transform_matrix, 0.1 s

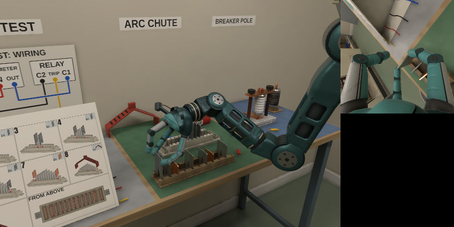R 474 265 968, 27 64 -72, -28 -66 -69, 50, tips 0 -28 151, 32 18 152, -30 17 152. Base. Camera 41 744 1361, 57 -73 -38, -79 -62 -1
matrix: 0.921 -0.283 0.267 0.474 -0.389 -0.662 0.640 0.265 -0.005 -0.694 -0.720 0.968; gripper: 0.050; thumb: 0.000 -0.028 0.151; index: 0.032 0.018 0.152; middle: -0.030 0.017 0.152
base: 0.000 0.000 0.000

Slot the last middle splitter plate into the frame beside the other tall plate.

matrix: 0.921 -0.283 0.268 0.482 -0.389 -0.662 0.641 0.255 -0.004 -0.695 -0.719 1.005; gripper: 0.035; thumb: 0.000 -0.029 0.150; index: 0.023 0.013 0.149; middle: -0.021 0.012 0.149
